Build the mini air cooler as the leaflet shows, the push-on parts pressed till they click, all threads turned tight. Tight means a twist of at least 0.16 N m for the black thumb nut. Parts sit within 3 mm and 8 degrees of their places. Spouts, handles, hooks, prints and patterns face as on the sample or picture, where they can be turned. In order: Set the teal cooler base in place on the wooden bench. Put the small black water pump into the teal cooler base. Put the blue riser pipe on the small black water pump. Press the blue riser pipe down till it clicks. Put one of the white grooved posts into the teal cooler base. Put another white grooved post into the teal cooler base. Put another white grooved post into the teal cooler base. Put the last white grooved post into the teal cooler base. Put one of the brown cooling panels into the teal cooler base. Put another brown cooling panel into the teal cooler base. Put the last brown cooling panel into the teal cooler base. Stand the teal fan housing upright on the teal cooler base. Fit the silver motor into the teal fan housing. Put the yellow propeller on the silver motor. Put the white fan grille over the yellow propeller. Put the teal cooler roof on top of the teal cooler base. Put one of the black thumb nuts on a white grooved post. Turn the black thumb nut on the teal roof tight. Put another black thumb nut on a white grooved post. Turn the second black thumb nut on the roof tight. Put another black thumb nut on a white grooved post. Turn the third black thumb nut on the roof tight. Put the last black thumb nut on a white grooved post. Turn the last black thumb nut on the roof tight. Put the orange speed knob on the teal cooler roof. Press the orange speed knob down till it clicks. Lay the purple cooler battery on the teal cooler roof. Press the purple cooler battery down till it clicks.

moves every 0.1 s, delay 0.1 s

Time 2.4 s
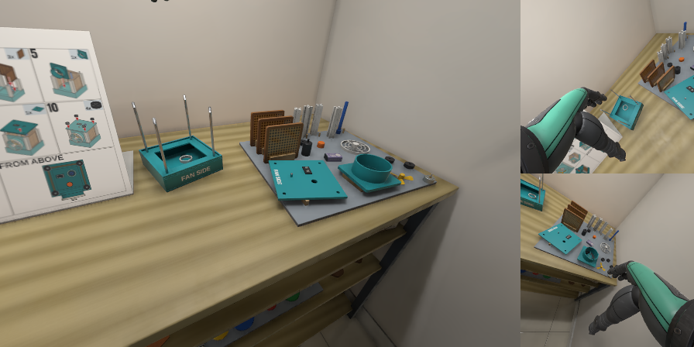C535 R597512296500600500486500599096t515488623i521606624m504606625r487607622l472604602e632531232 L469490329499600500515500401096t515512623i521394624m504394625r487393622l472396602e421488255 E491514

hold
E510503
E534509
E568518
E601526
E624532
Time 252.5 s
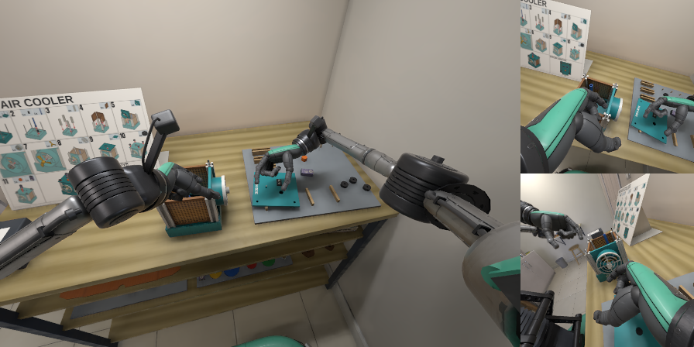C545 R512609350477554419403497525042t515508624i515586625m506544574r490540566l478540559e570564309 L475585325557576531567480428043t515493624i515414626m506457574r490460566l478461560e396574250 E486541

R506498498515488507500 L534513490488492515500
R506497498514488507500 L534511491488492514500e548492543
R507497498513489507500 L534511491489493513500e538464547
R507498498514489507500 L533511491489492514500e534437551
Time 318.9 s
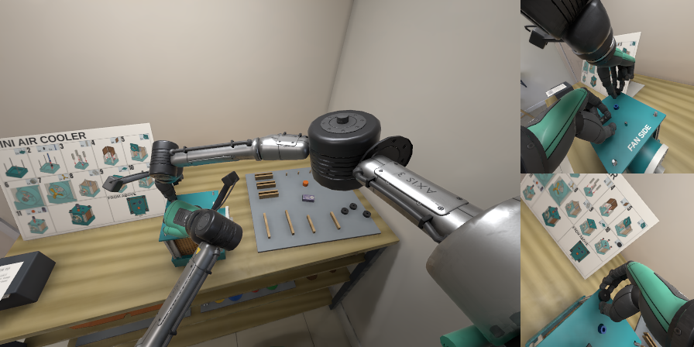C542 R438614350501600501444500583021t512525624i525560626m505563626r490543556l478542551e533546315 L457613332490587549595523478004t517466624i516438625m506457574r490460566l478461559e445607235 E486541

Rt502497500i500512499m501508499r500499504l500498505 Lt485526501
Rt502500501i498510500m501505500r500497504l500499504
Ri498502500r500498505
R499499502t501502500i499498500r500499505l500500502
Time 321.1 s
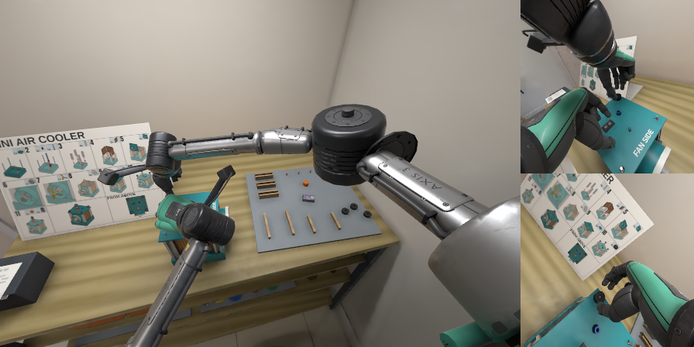C543 R438609350502600500444500583032t515523624i524570625m506571625r490540566l478539559e534543314 L455607330493589546593523470027t504489625i516438625m506457574r490460566l478461559e443607234 E486541

L479499487495518502500t509485499
L479500486495519501500t504492499
R503499500500501500500 L479500486494519501500e464494477
R507497500500502500500t500497501i500502501m500502500 L480500486494519501500e464491478
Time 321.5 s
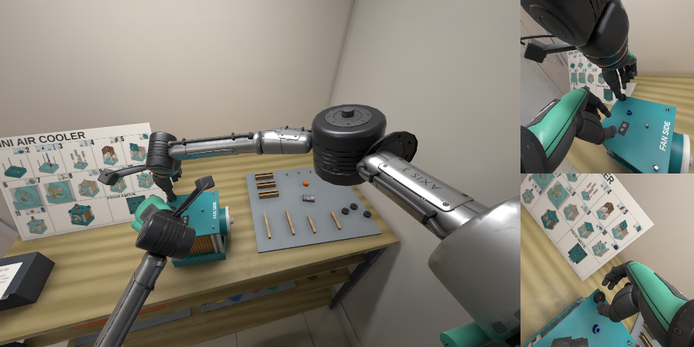C543 R438609350502600500444500583032t515523624i524570625m506571625r490540566l478539559e534543314 L448606325501592540582522447008t515470625i516438625m506457574r490460566l478461559e431606225 E486541

R516495501500506500500e512493504 L480500487495519501500e465488478
R526495502500510500500t500498500i500502500e519491506 L480500488495518501500e467486478
R538498503500514500500e528493507 L481500492495518501500
R546499503500517500500e534495506 L482500498494519501500
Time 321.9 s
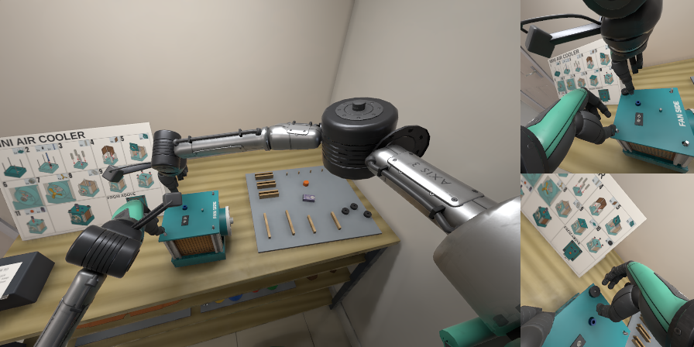C543 R444608350501600501450500587037t515521625i524572626m506573625r490540566l478539559e539541316 L440606320509595531565518426006t515469625i516438625m506457574r490460566l478461559e417602217 E486541

R551501504499519500500e535496505 L483501506494519501500
R553500504499520500500 L483500513495519501500
R554503505499519499500 L483502517495519501500
R554502505500519499500 L483500519495519501500
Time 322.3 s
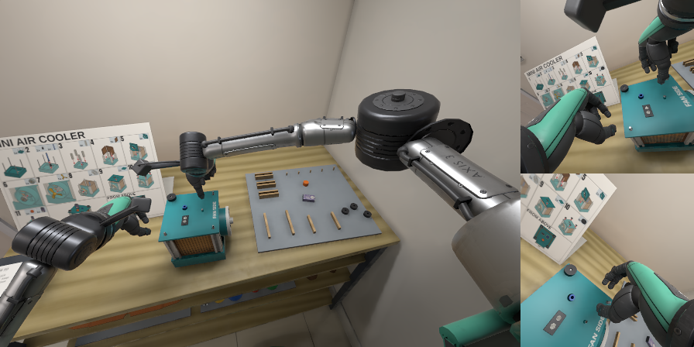C543 R463608352500600500473500596037t515521624i524573625m506573625r490540566l478539559e553539318 L433607321514597520543512411006t515469625i516438625m506457574r490460566l478461559e406595216 E486541

R556504506500518499500e537499497 L483501519494519501500
R557505506500517499500e538498495 L484501519495518501500
R557505507500516499500e538498493 L485501519495518501500
R556505506499516499500e535499492 L485501519495518501500
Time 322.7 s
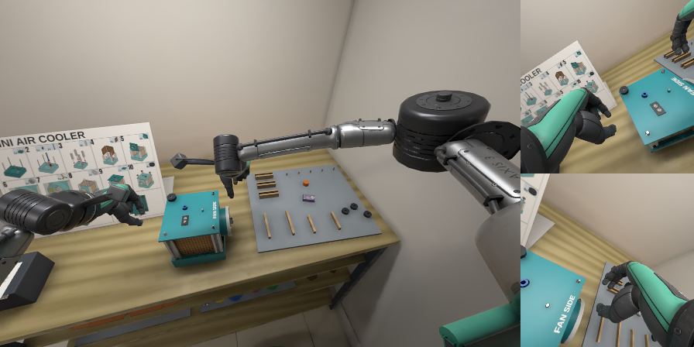C543 R483609354501600500495500600037t515521624i524573625m506573625r490540566l478539559e568539317 L427607327516598509521506402006t515469625i516438625m506457574r490460566l478461559e399589223 E486541

R556506506499516500500e535498490 L486500517496517501500
R556506507499516500500 L488500514496514501500
R556505507500515500500 L492500510498510501500
R557505506500515499500 L495500506498506500500
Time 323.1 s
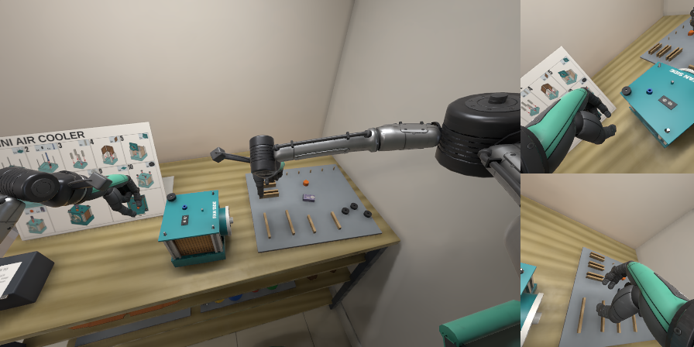C543 R508611357500600500520500598037t515521624i524573625m506573625r490540566l478539559e583538312 L420607334516599498495499400006t515469625i516438625m506457574r490460566l478461559e396585232 E486541

R556508506500516499500e530500484 L498500502499503500500
R554511508500517499500e525502485
R551516510500518500500e518503488
R549522511500518500500
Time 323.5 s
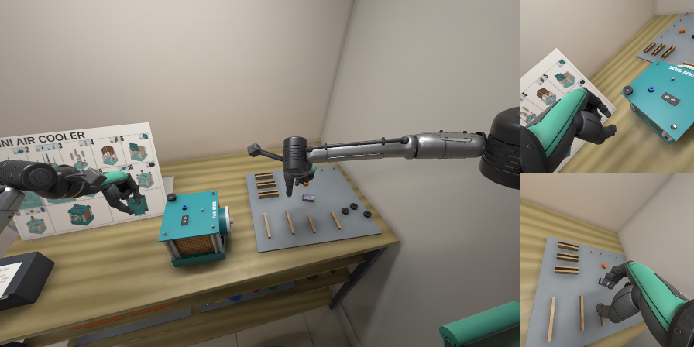C543 R527614359500600499538500592037t515521624i524573625m506573625r490540566l478539559e595539306 L419607336515599495489496401006t515469625i516438625m506457574r490460566l478461559e396584235 E486541

R547527512500519500500
R546530513500519499500
R545530514500520499500
R545530514500520499500e499510499 L500500500
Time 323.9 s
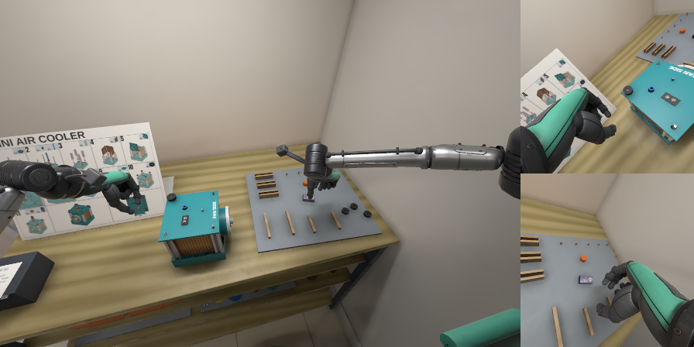C543 R549624364500600499563500577037t515521624i524573625m506573625r490540566l478539559e600543302 L419607336515599495489497401006t515469625i516438625m506457574r490460566l478461559e396584235 E486541

R545530513500519500500e498509500
R544528510500518500500e498509500
R541523502500517500500e502508497
R536515495501514500500
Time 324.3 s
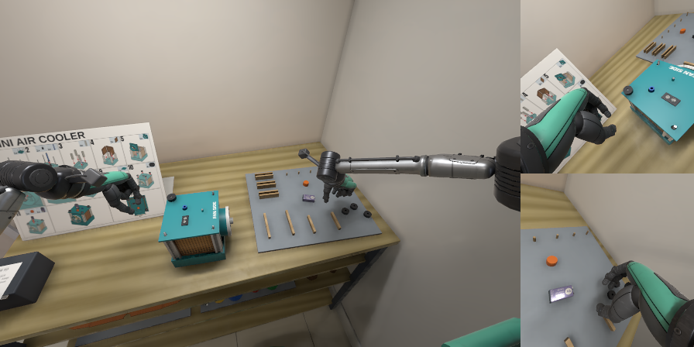C543 R565635369500600499580500560037t515521624i524573625m506573625r490540566l478539559e600547302 L419608336515599495489497401006t515469625i516438625m506457574r490460566l478461559e396584235 E486541

R528510488501510500500
R519507486500506499500
R510507488500503499500
R505506493
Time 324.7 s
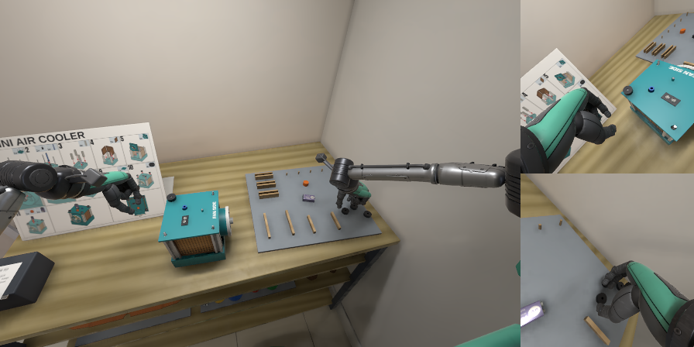C543 R579642366500600499589500545037t515521624i524573625m506573625r490540566l478539559e603548299 L419608336515599495489497401006t515469625i516438625m506457574r490460566l478461559e396584235 E486541

R501504497
hold
hold
R500500500
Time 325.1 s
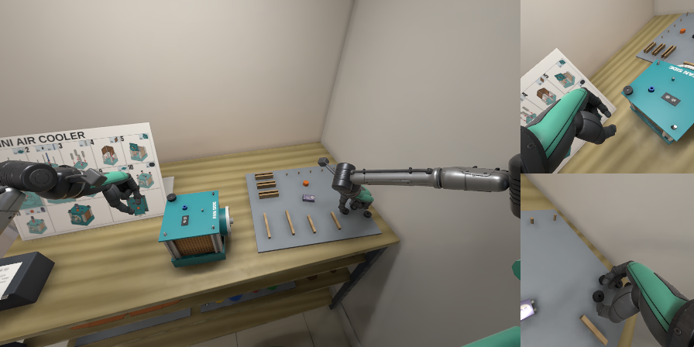C543 R580643364501600500590500544037t515521624i524573625m506573625r490540566l478539559e604549298 L419608336515599495489497401006t515469625i516438625m506457574r490460566l478461559e396584235 E486541

hold
R500501500
R500502500
R500504501
R500507501500501500500
R500509500
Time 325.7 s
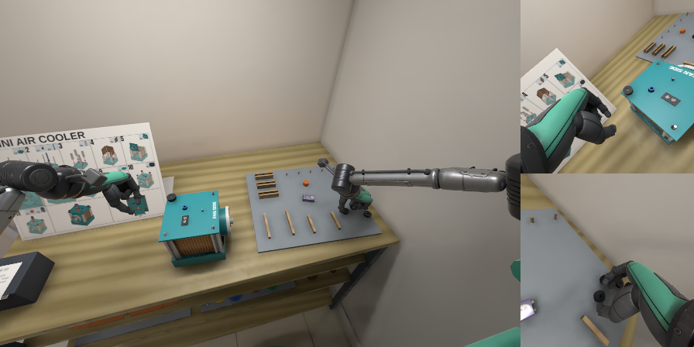C543 R580645364501600500590500544037t515521624i524573625m506573625r490540566l478539559e603549299 L419608336515599495489497401006t515469625i516438625m506457574r490460566l478461559e396584235 E486541

R500509500
R500507500
R500505500
R500503500
